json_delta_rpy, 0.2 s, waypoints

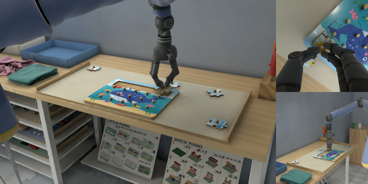R 795 -215 66, 0 0 -100, -81 58 0, 1, tips 0 -14 176, 15 12 178, -15 7 177. Camera -133 -891 570, 67 60 -43, 65 -76 -4

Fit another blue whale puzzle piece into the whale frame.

{"arm": {"position": {"x": -0.3, "y": -0.3, "z": -4.6}, "rotation": {"roll": -0.2, "pitch": 0.0, "yaw": -0.5}, "grip": 0.00, "thumb": {"thumb_x": 0.0, "thumb_y": 4.1, "thumb_z": -1.6}, "index": {"index_x": 0.0, "index_y": -4.8, "index_z": -1.7}, "middle": {"middle_x": 0.0, "middle_y": -0.3, "middle_z": -0.1}}}
